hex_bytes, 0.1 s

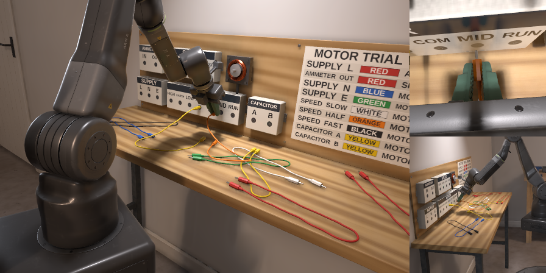R 50 271 1017, 34 82 46, 80 0 -60, 12. Base. Camera 1187, 2 34 94, 100 -5 0

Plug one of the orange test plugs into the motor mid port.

7FB8047FD800800800FFF800800800
